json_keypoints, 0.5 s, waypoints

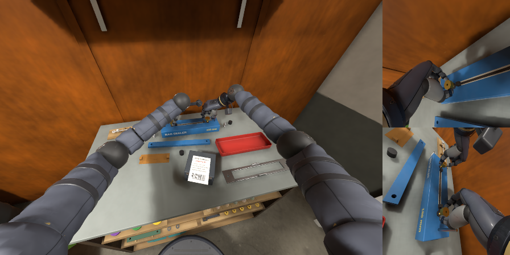R 713 -97 80, 19 0 -98, 24 97 5, 10, tips 15 30 124, 15 65 125, 7 43 64, -10 41 57, -21 40 52. L 681 108 81, -3 19 -98, -91 -42 -6, 12, tips 16 -28 124, 16 -64 125, 7 -44 63, -10 -41 57, -22 -41 51. Base. Head 0 43. Camera 132 0 548, 73 0 -68, 0 -100 0
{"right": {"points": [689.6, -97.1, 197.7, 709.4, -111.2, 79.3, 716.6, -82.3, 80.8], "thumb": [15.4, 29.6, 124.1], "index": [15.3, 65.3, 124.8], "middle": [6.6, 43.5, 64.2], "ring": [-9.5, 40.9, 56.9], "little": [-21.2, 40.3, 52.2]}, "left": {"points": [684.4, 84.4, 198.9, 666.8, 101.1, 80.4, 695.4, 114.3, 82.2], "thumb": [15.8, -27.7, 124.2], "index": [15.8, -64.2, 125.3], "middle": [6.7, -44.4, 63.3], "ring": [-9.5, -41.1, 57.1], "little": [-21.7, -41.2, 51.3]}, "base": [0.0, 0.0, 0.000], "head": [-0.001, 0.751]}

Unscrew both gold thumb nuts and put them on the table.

{"right": {"points": [689.9, -98.8, 216.4, 710.7, -108.3, 98.2, 715.5, -88.9, 99.2], "thumb": [16.3, 42.7, 120.5], "index": [17.2, 53.0, 121.7], "middle": [6.6, 44.5, 62.5], "ring": [-10.2, 43.4, 55.3], "little": [-21.3, 41.4, 51.3]}, "left": {"points": [684.7, 84.5, 217.9, 672.0, 103.8, 99.8, 690.2, 112.1, 100.9], "thumb": [16.6, -41.6, 120.4], "index": [17.9, -49.3, 120.6], "middle": [6.7, -45.4, 62.3], "ring": [-10.5, -42.1, 56.1], "little": [-21.1, -40.4, 51.8]}, "base": [0.1, 0.0, 0.000], "head": [0.001, 0.751]}
